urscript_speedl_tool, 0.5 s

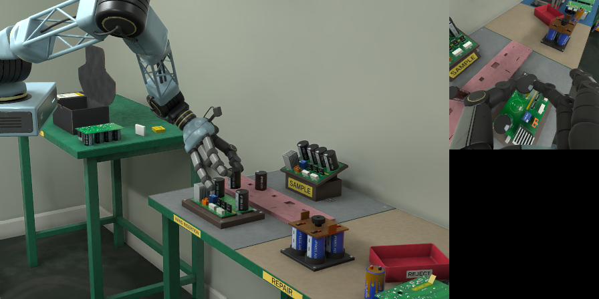R 21 616 1973, 68 64 -36, -46 0 -89, 29, tips 0 -26 175, 30 97 175, 0 26 177, -30 97 175. Base. Camera 748, 0 27 96, 100 0 0

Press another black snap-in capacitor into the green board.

speedl(in_tool([-0.039, -0.001, 0.030, 0.00, -0.01, -0.01]), a=5)
rq_move(231)
set_thumb([0.000, 0.003, 0.000])
set_index([0.000, -0.004, 0.001])
set_middle([0.000, -0.003, -0.002])
set_ring([0.000, -0.004, 0.001])
set_base([0.000, 0.000, 0.000])
